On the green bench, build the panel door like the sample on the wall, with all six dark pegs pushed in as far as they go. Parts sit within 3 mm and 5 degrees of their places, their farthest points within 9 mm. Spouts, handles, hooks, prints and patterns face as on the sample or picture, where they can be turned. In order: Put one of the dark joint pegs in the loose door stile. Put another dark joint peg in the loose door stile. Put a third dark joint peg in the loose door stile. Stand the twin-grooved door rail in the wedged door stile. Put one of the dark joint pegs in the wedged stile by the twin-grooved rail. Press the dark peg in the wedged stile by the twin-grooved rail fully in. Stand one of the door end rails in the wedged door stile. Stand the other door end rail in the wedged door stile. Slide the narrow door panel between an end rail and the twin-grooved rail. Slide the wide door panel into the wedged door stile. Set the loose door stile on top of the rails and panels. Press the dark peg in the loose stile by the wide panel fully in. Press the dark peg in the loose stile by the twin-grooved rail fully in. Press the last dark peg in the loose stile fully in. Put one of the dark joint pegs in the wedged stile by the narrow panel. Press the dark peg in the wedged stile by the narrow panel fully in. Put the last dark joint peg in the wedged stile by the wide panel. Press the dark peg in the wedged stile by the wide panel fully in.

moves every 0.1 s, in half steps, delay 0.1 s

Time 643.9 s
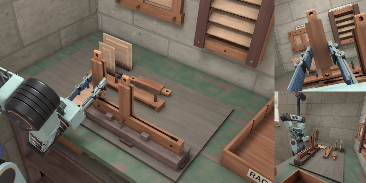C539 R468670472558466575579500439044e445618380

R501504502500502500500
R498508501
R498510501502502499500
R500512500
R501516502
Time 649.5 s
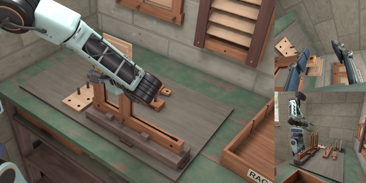C539 R468642460441528576481404520067e440569402

R524492514505482468500
R525494516505480468500
R528496516505480468500
R528498519505480468500
R528502519505478471500
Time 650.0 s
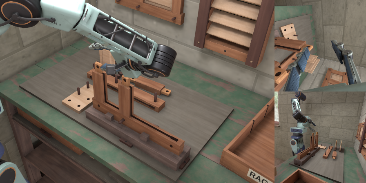C539 R475640465438543565449414509067e442569408

R529504521505478471500
R529506523505476471500
R529506523505476471500
R530510525503476472500
R530514525503476472500
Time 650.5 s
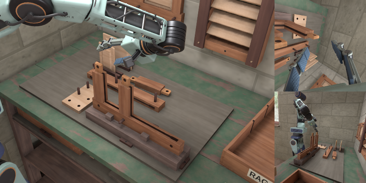C539 R484642471438558553428432491067e446573416

R529516528503476472500
R528516529502474470500
R529520531501474472500
R530522532499474473500
R530526535499474473500
